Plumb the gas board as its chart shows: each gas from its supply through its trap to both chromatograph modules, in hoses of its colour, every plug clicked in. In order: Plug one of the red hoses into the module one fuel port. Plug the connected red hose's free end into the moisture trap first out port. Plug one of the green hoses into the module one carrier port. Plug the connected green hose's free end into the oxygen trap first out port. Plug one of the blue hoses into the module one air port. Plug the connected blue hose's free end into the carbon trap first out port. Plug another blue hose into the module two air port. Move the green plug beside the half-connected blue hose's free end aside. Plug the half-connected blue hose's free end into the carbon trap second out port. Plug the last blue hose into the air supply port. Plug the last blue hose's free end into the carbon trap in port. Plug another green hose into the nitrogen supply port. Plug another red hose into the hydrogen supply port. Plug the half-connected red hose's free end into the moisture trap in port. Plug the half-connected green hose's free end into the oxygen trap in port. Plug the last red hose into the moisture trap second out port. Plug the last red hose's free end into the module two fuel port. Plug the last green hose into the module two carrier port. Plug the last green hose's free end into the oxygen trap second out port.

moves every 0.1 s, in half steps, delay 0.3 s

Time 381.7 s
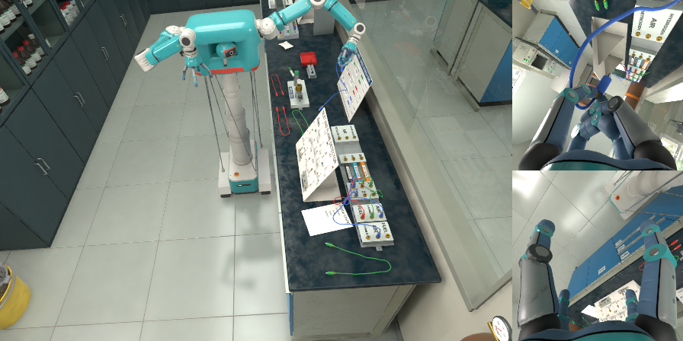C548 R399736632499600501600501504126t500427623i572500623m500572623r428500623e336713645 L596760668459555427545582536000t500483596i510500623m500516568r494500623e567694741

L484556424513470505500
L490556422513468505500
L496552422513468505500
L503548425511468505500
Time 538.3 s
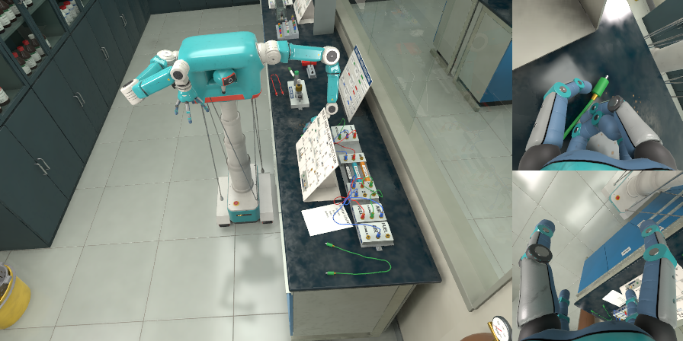C548 R402736559499600501600501504126t500427623i572500623m500572623r428500623e338713572 L545843627432570479433429479000t500483596i519500623m500517568r480500623e576739666

Lr501500499
Li503500501
L502500501r502500499
L502496501i503500502r501500500
Li504500503r500500501
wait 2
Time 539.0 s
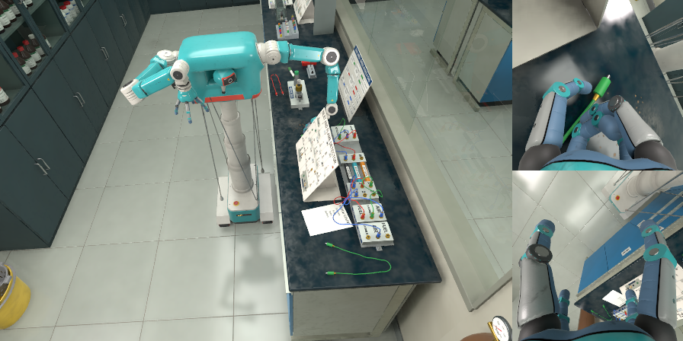C548 R402736559499600501600501504126t500427623i572500623m500572623r428500623e338713572 L545843627432571480433429479000t500482596i520500623m500517567r481500622e576739666

Li501500501
Li500500499
L498500499i500500498
Li499500497
L500498500
Li500500499r499500499
Li500500501
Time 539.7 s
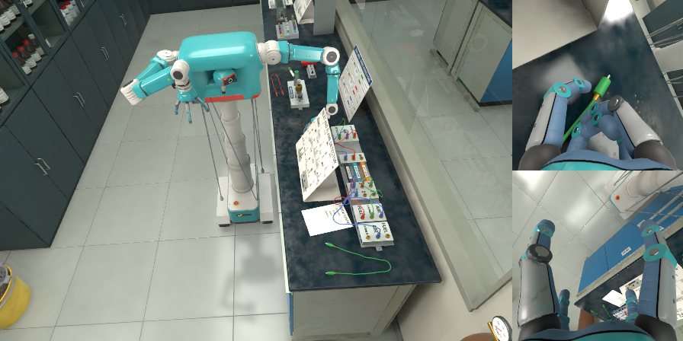C548 R402736559499600501600501504126t500427623i572500623m500572623r428500623e338713572 L546843627432571480432429479000t500482596i520500622m500517568r481500623e576739666

Lr499500500
Li490500500r509500500
Li490500500r510500500
Li490500500r510500500
Li493500501r508500500
hold
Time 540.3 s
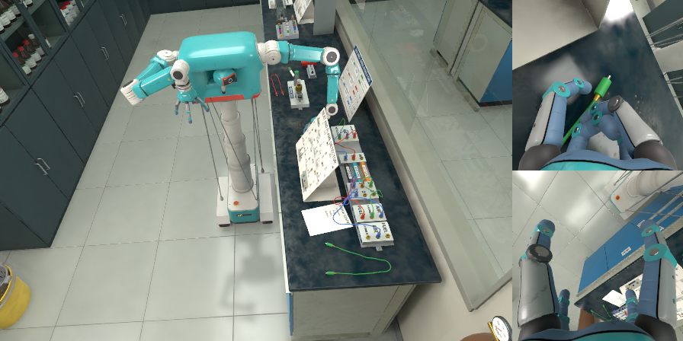C548 R402736559499600501600501504126t500427623i572500623m500572623r428500623e338713572 L546843627432571480432429479000t500483596i514500623m500517568r485500623e576739666

Li496500500r506500499
Li494500499r508500498
Li493500497r509500497
Li491500496r510500496
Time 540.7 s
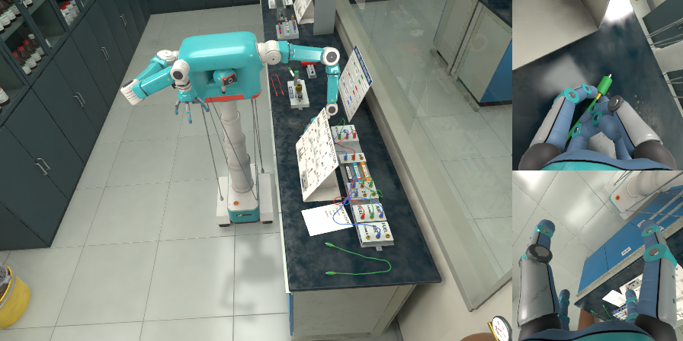C548 R402736559499600501600501504126t500427623i572500623m500572623r428500623e338713572 L546843627432571480432429479000t500482596i509500624m500517568r491500624e576739666

Li490500494r511500494
Li489500493r511500493
Li488500492r509500494
Li487500491r507500494
